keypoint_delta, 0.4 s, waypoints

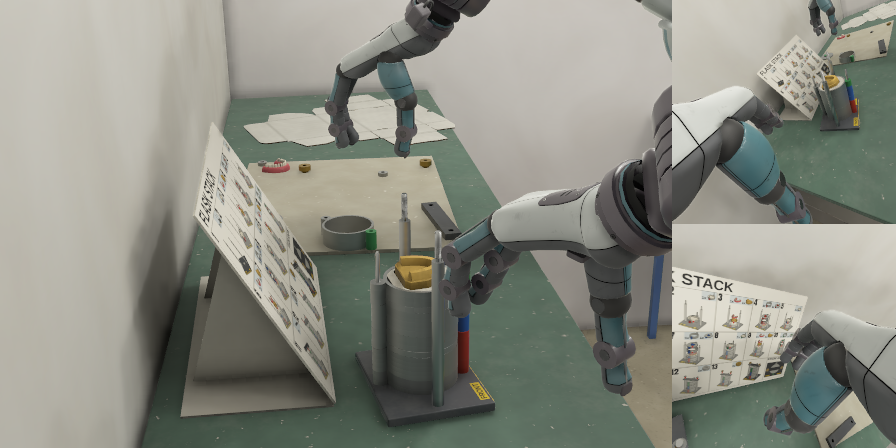R 37 341 1204, -2 100 1, -81 -2 59, 71, tips 22 12 153, 30 104 155, 6 104 155. L 155 358 668, -4 97 23, 69 19 -70, 119, tips 22 14 152, 30 -130 154, 6 -130 154. Base. Camera 620, -1 36 93, 100 4 0

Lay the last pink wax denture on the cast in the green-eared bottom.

R463528642495501491504499516t500500500i500501500m500500500 L500500500500499501500500501 B500500500
